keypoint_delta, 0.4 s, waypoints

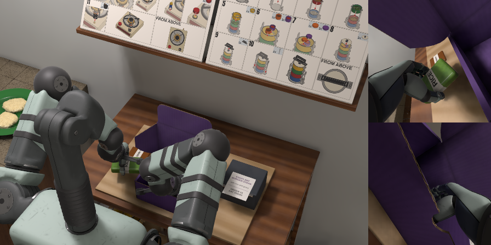R -15 1259 991, 21 98 0, 28 -6 96, 81, tips 13 -11 103, 17 88 105, 3 82 106, -10 80 103. L -200 1220 1080, 0 100 0, -4 0 -100, 54, tips 13 -7 105, 17 -73 106, 3 -73 105, -10 -73 102. Base. Camera 1286, 0 69 72, 100 1 0

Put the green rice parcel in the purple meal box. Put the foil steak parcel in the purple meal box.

R500501500504498509498500491t500501500i500500500m500501500r500500501 L500500500501500516500500486t499488499i501506500m500503500r500503500 B500500500
